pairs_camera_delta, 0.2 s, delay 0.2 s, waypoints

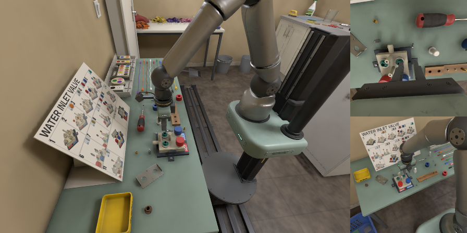R -48 36 686, -3 74 67, -12 -67 73, 26. Base. Camera 1379, 3 -74 -67

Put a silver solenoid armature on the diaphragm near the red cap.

position x=-11 y=-67 z=+71 rotation rx=+0.0 ry=+0.1 rz=+0.0 | base forward=+0 left=+0 turn_left=+0.0
